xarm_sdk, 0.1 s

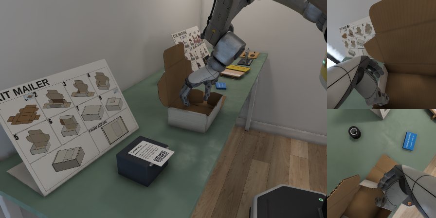R 575 -98 906, 17 81 -56, -6 -56 -83, 27, tips 15 29 134, 25 72 135, 6 72 135, -11 73 132. L 571 141 906, 2 -23 -97, -88 -46 9, 57, tips 13 -15 134, 25 -87 136, 7 -87 135, -12 -88 131. Base. Camera 405 978 1282, 30 -84 -45, -94 -33 0
right.set_servo_cartesian([574.9, -98.2, 905.6, -124.1, -2.4, -10.1])
right.set_gripper_position(221)
right.move_thumb(15.0, 28.7, 133.9)
right.move_index(24.9, 71.7, 135.5)
right.move_middle(6.4, 72.1, 135.1)
right.move_ring(-11.4, 72.8, 131.5)
left.set_servo_cartesian([570.6, 141.3, 905.8, 174.7, -12.5, -61.5])
left.set_gripper_position(465)
left.move_thumb(12.6, -14.5, 134.2)
left.move_index(24.7, -87.3, 135.6)
left.move_middle(6.8, -87.5, 135.4)
left.move_ring(-11.5, -87.8, 131.0)
base.move(0.0, 0.0, 0.0)

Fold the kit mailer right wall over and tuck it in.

right.set_servo_cartesian([574.9, -98.3, 905.4, -124.1, -2.4, -10.1])
right.set_gripper_position(219)
right.move_thumb(15.1, 29.3, 134.0)
right.move_index(24.9, 71.9, 135.5)
right.move_middle(6.4, 72.7, 135.1)
right.move_ring(-11.4, 73.2, 131.6)
left.set_servo_cartesian([573.5, 128.2, 904.4, 178.5, -8.8, -85.2])
left.set_gripper_position(505)
left.move_thumb(12.3, -13.0, 134.2)
left.move_index(24.7, -89.5, 135.6)
left.move_middle(6.8, -89.7, 135.4)
left.move_ring(-11.5, -90.0, 131.0)
